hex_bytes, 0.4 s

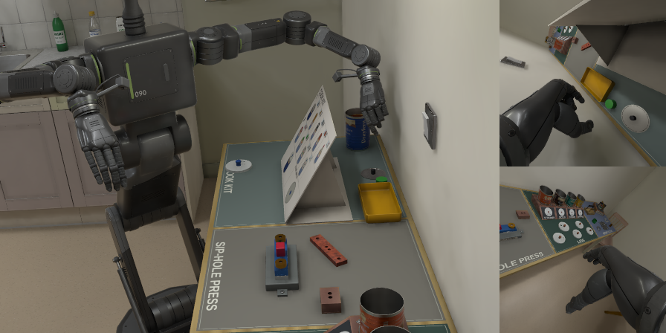R -355 589 1240, 1 100 0, 49 0 -87, 96, tips 15 -12 123, 21 106 124, 4 106 125, -13 107 122, -28 104 102. L 327 749 1758, 32 94 -11, 34 -1 94, 26, tips 15 -18 124, 15 -75 125, 6 -44 74, -10 -40 66, -21 -39 60. Base. Camera 925, -4 43 90, 100 8 0

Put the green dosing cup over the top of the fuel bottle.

8007FC7FE7FE7F98000008008008008008008008008008008008008008008008008028037FE800800800BAE8008008008008008008008008008008008008008008007D082D71F
